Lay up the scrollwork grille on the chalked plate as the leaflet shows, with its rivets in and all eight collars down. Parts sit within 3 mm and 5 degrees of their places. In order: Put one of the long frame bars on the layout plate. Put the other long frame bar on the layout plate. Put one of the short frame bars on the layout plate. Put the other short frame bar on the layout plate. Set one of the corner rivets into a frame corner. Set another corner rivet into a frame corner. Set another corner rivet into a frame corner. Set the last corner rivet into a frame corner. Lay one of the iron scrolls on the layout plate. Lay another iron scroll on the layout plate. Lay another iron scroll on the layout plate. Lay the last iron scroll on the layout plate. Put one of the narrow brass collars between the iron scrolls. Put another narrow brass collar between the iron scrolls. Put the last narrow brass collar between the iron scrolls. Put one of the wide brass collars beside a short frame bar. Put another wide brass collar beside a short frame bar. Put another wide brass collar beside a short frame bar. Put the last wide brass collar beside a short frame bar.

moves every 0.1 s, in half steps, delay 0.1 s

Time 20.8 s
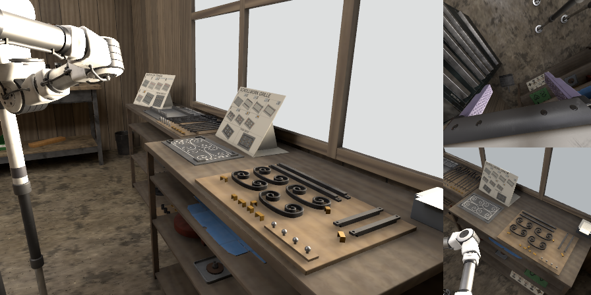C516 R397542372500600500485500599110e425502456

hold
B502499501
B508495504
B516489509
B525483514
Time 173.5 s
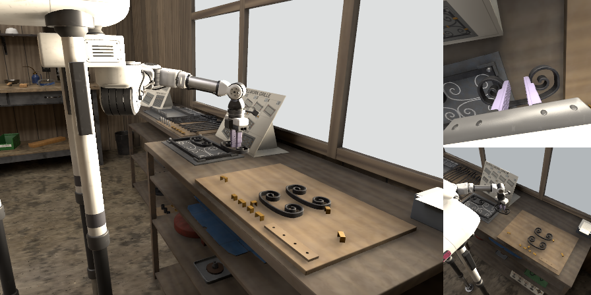C516 R515592570500600501547500412029e426520585

R443500595500498500500
R446504588
R452512581
R464522561
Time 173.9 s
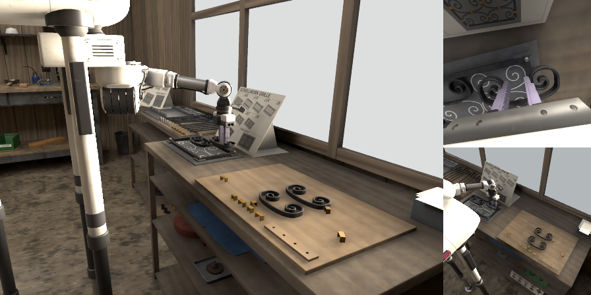C516 R503592590500600500548500412029e413521585

R476530541
R489526522
R496518509
R500510500
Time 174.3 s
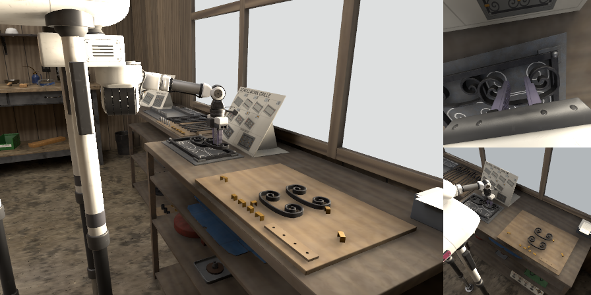C516 R497598600500600500548500412029e409524585

R499504498
hold
R500498500
hold
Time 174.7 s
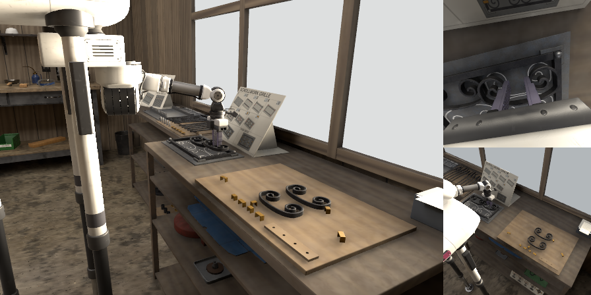C516 R497599600500600500548500412029e409525585

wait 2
R499500498499500498500
R501502497495500496500
R501506497
R500510500
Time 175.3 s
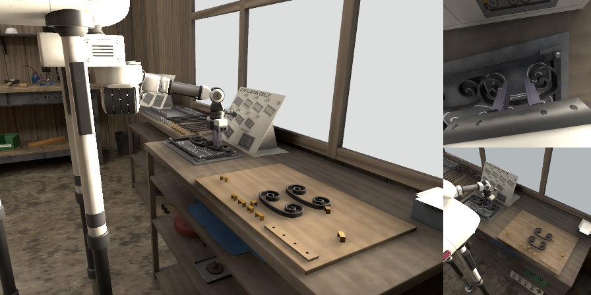C516 R497600600502600498548498412029e408526585

hold
R499502503
R499498503503500501500
R498500501
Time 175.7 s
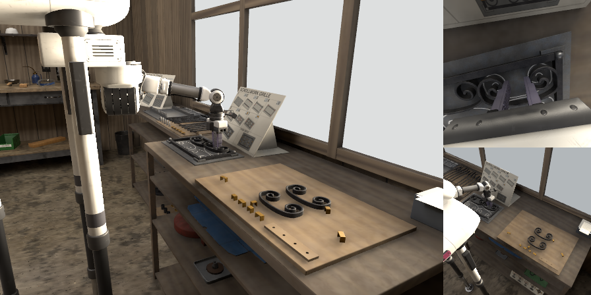C516 R497601600502600499548498412029e408527585

R500504500
R500508500501500502500
R500510500
R503510501501500502500
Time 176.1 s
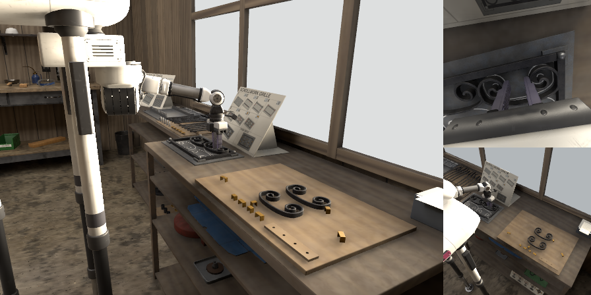C516 R497603600501600500548500412029e408527585

R503510501501500502500
R502508499
R500504500
hold
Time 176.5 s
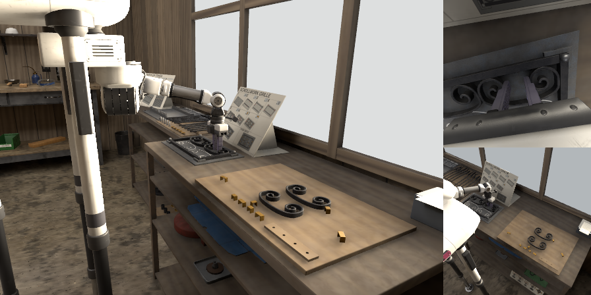C516 R498605600500600501548500412029e409528585

hold
R500500500500500500490
R500500500500500500490
R500500500500500500490
hold
R500500500500500500490
hold
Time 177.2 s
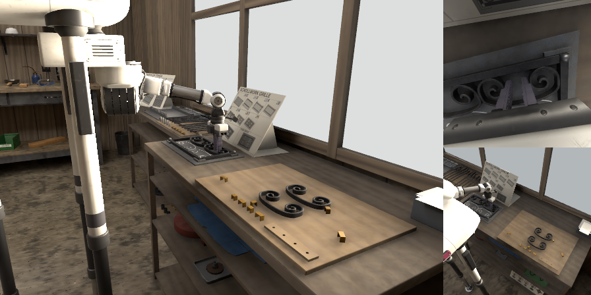C516 R498605600500600500548500412019e410528585

hold
hold
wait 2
R500490500
R500476500
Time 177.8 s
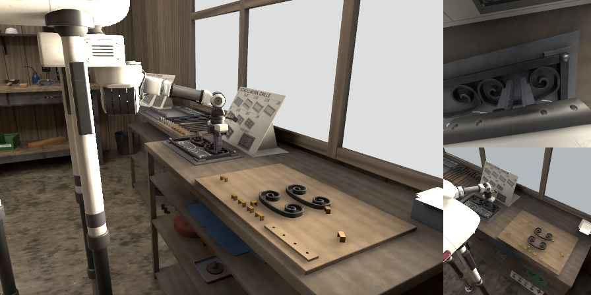C516 R498605600500600500548500412016e410528585

R501460497
R505450488
R520456465
R533470438
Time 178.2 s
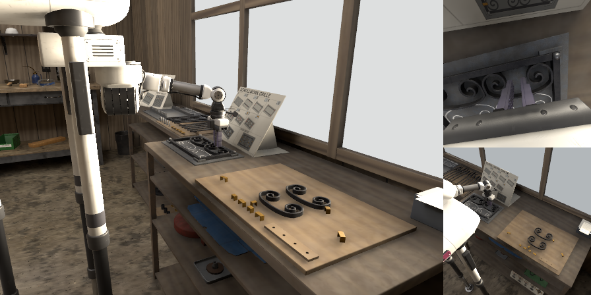C516 R498597599500600501548500412016e409524585

R547484417
R553494405e549498504
R553498403e554506504
R553500403e564502501
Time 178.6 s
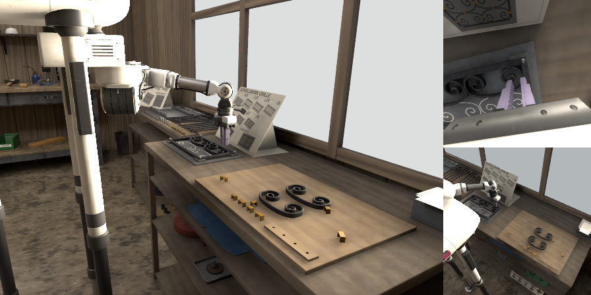C516 R507593584500600501548501412016e417521585

R553500403
R553502401500502500500
R553500401
R553500403
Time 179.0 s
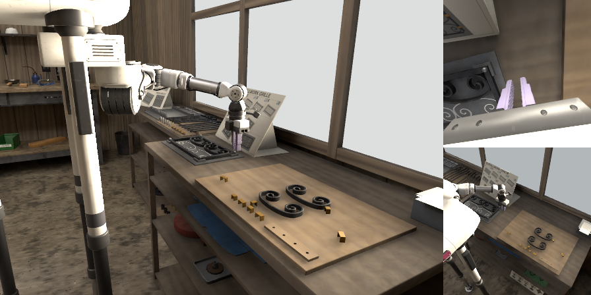C516 R518593563500600501548501412016e431521585

R555500402
R553500403
R553500403
R553500403
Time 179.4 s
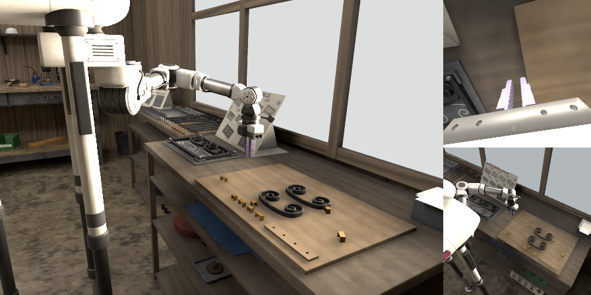C516 R529593542500600501547501412016e449521582

R553502403498502501500
R553502403
R554500405
R554500405
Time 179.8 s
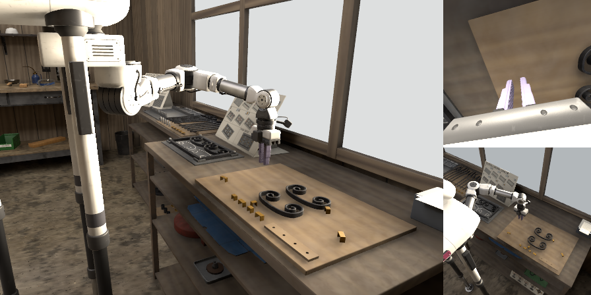C516 R541593522499600501546501411016e467521574

R553500403e578516442
R553500403e575516437
R555500402e573508428
R554500405
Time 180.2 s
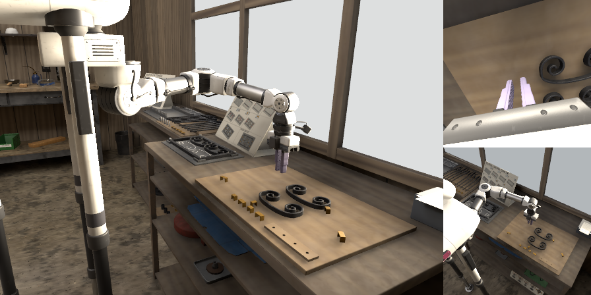C516 R552593501499600501547501411016e485524561

R550500409
R546502418
R539502431
R531502446
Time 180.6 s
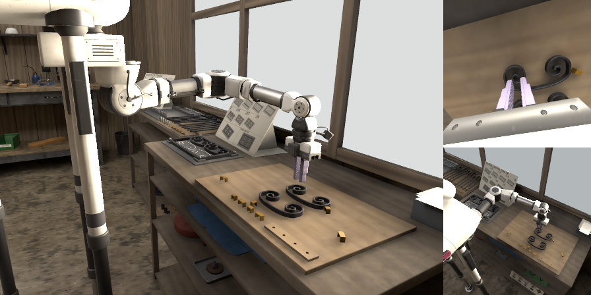C516 R563593482499600501546501411016e498525545

R519504468
R509508486
R503506496
R501504497
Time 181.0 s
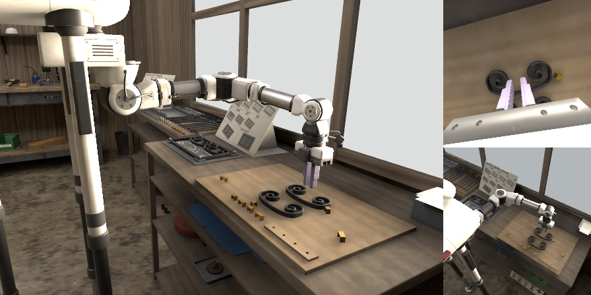C516 R567594474499600501547501411016e503526537

hold
hold
hold
R500512500500502500500
R500526500
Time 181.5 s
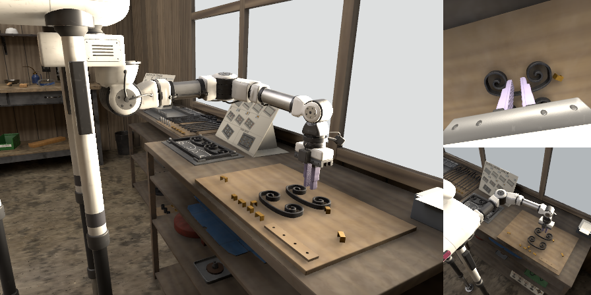C516 R567595474500600500546500411016e503526537

R500534500
R502530499
R502522499
R500514500
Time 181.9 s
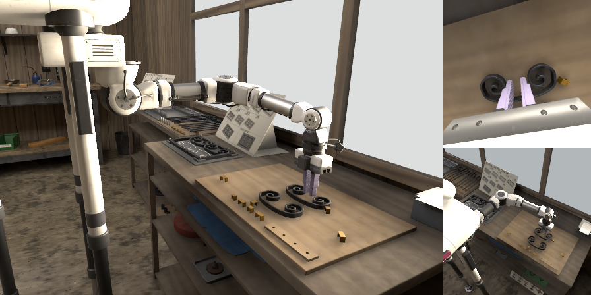C516 R567601474500600500546501411016e503529537

R500508500
hold
hold
hold
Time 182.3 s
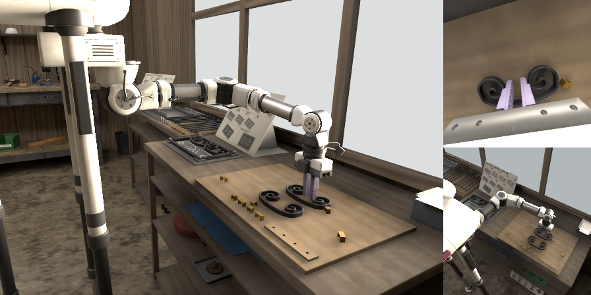C516 R567603474500600500546501411016e503530536

R498502501500500500519
R498504501
hold
hold
hold
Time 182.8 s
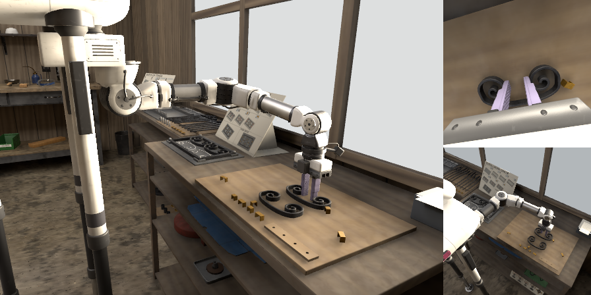C516 R567603474500600501546501411029e503530537

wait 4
R502490499
R500478500
R497458504500502500500
R490448512500506500500
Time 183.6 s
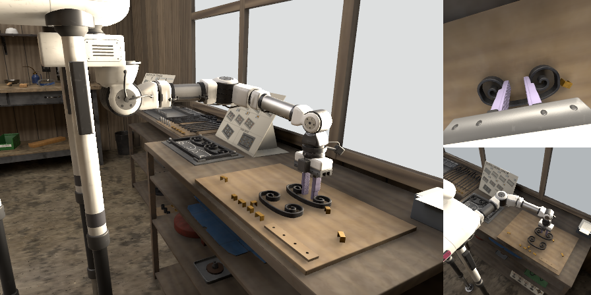C516 R567602474500600500546501411029e503530537

R478454527500516500500
R466468542500526500500
R460482550500534500500
R459490548500536500500
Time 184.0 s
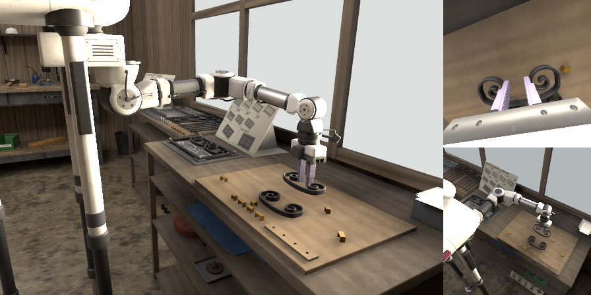C516 R563593479500600501536501407029e499524543

R460496545500538500500
R461496547500538500500
R461498547501538502500
R461498547501538502500
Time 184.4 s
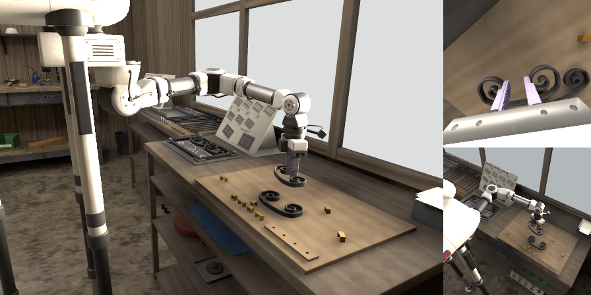C516 R555592489501600501509501400029e491523554

R463498546501538502500
R463498546498538501500
R461498547498536501500e454504542
R461498547500536500500e453506540
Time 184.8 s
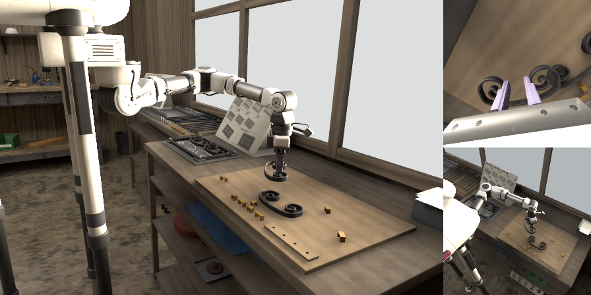C516 R547592499500600501481501402029e483522563

R461498547500538500500
R461498547500538500500
R463498546501538502500
R463498546501538502500
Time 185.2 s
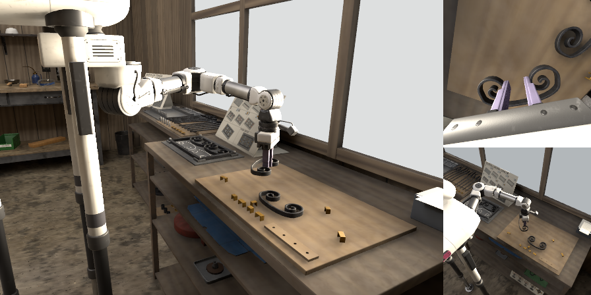C516 R539592509500600500455500411029e472523571

R460500545500538500500
R461498547500538500500
R461498547500536500500
R463498546500536500500
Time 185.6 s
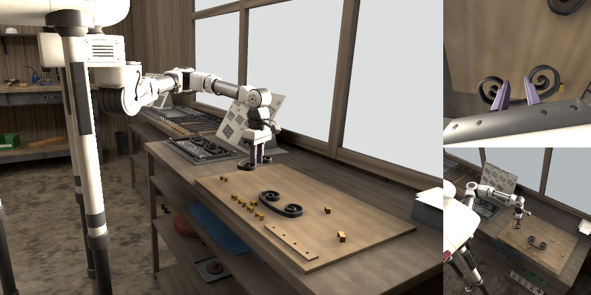C516 R531592519500600501432501427029e461523577

R463498546500538500500
R461498547500538500500
R461498547501538502500
R462498549501538502500
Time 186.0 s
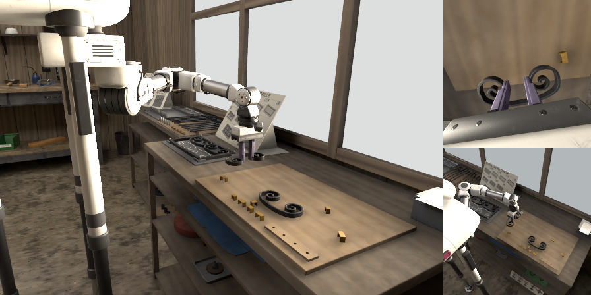C516 R523592529501600500414501448029e449523582

R463498546500538500500
R461498547500538500500
R461498547500538500500
R462498549500538500500
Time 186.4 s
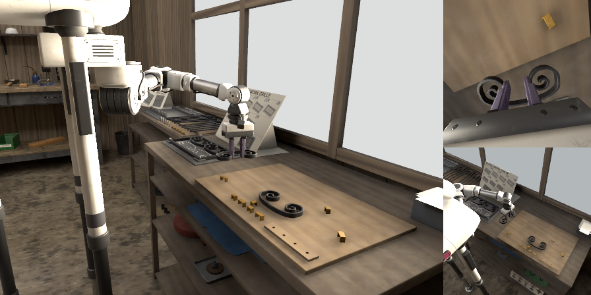C516 R515592539500600500403500474029e436523585

R464498548500538500500
R463498546502538499500
R463498546503538501500
R462498549501538502500
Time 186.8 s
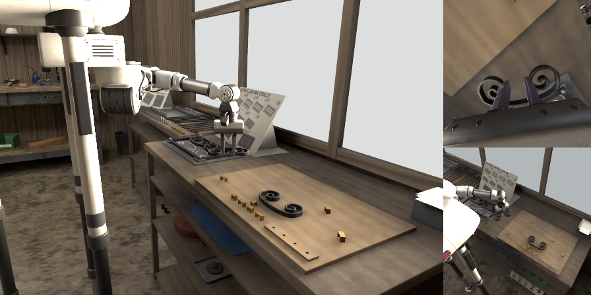C516 R507592549500600500400500502029e424523586

R462498549500536500500
R464500548500536500500
R463498546500538500500e450508494
R464498548500538500500
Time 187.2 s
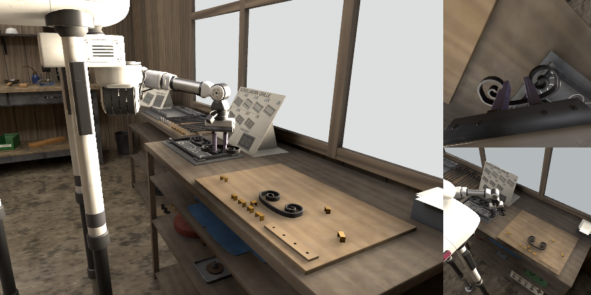C516 R499592559500600500404500529029e412522585

R462498549502538499500
R461500547503538501500
R463500546501538502500
R464498548500538500500
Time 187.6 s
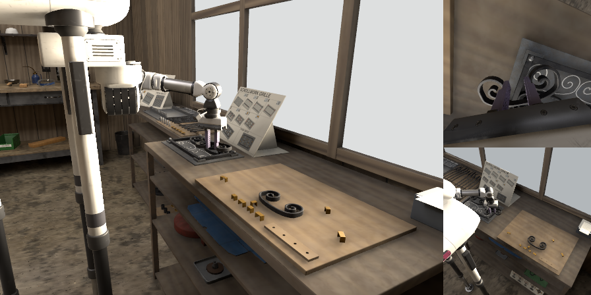C516 R491592569500600501416500554029e401524583

R464498548500538500500
R464500548502538499500
R464506548502538499500
R462512549500536500500
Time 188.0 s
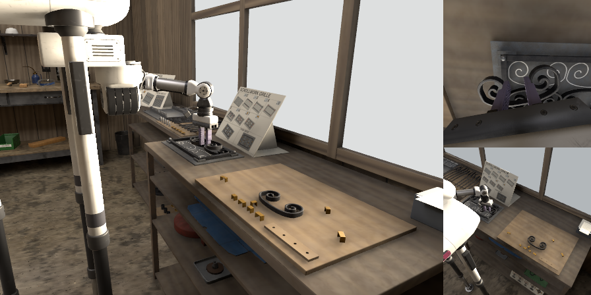C516 R483592579500600500434499575029e393524581

R466520542501528502500
R474528532503518501500
R485526519502510499500
R495518507
